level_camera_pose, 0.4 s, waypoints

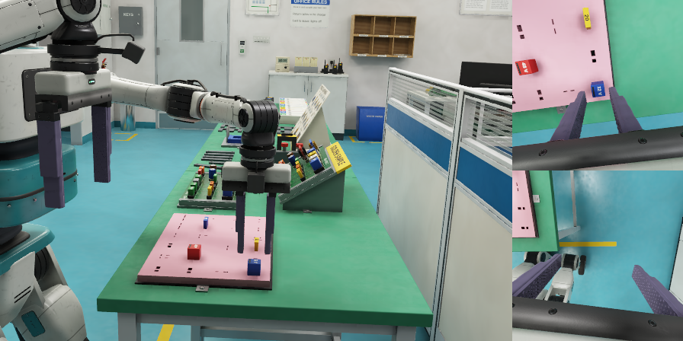R -250 219 774, 0 100 0, -19 0 -98, 128. L 9 404 1022, 0 100 0, 100 0 -4, 42. Base. Camera 1280, 1 24 97, 100 -3 0
R438555443500600500481500402128 L502601506500600500600500496042 B500500500

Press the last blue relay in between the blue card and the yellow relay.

R437555443 L502602506500600500600500497042
